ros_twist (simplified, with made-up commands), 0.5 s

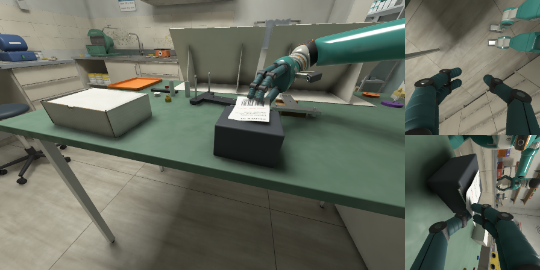R 429 -325 92, -16 92 -36, -6 36 93, 0, tips 0 -7 145, 12 5 146, -12 7 147. L 338 172 122, -1 0 -100, -100 -1 1, 39, tips 0 29 145, 12 -28 146, -12 -27 146. Base. Head -29 32. Camera 187 -43 200, 75 -41 -52, -48 -88 0

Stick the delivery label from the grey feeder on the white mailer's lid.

right_twist: {linear: {x: 0.025, y: -0.026, z: 0.085}, angular: {x: -0.12, y: -0.12, z: 0.00}}
right_gripper: {position: 0.000}
right_thumb: {thumb_x: 0.000, thumb_y: 0.000, thumb_z: 0.000}
right_index: {index_x: 0.000, index_y: 0.000, index_z: 0.000}
right_middle: {middle_x: 0.000, middle_y: 0.000, middle_z: 0.000}
left_twist: {linear: {x: 0.000, y: 0.000, z: 0.000}, angular: {x: 0.00, y: 0.00, z: 0.00}}
left_gripper: {position: 0.040}
left_thumb: {thumb_x: 0.000, thumb_y: 0.000, thumb_z: 0.000}
left_index: {index_x: 0.000, index_y: 0.000, index_z: 0.000}
left_middle: {middle_x: 0.000, middle_y: 0.000, middle_z: 0.000}
cmd_vel: {linear: {x: 0.000, y: 0.000}, angular: {z: 0.000}}
head: {pan: 0.00, tilt: 0.00}
